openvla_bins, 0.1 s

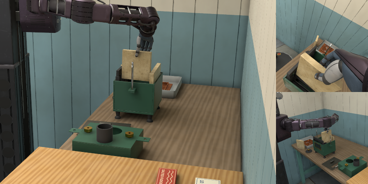R -2 -162 1811, -29 91 30, 15 -26 95, 13, tips 13 25 104, 19 51 105, 3 50 105, -10 47 102, -24 47 92. Base. Camera 683, 3 -95 -30

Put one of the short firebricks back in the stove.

127 136 128 126 125 128 0 128 128 128 128 128 128 128 128 128 128 128 128 128 128 128 128 128 128
